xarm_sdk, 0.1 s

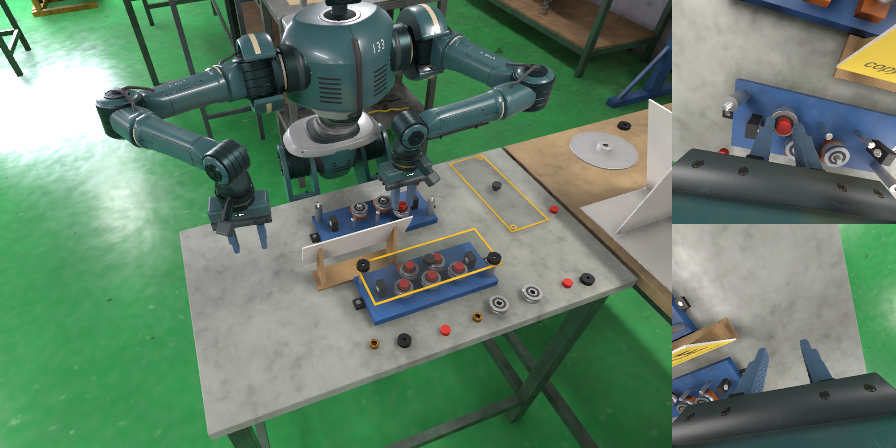R 421 -342 992, 1 1 -100, -17 -99 -1, 45. L 357 33 923, 0 1 -100, 0 -100 -1, 26. Base. Camera 1042 -352 1656, -66 21 -72, 33 94 -3
right.set_servo_cartesian([421.0, -342.2, 992.5, -179.4, -0.5, -9.8])
right.set_gripper_position(346)
left.set_servo_cartesian([357.2, 33.4, 922.7, -179.6, -0.1, 0.2])
left.set_gripper_position(203)
base.move(0.0, 0.0, 0.0)

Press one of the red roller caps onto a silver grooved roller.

right.set_servo_cartesian([421.2, -342.4, 992.6, -179.4, -0.5, -9.8])
left.set_servo_cartesian([357.2, 33.7, 922.5, -179.5, -0.1, 0.2])
left.set_gripper_position(259)
base.move(-0.1, 0.0, 0.0)
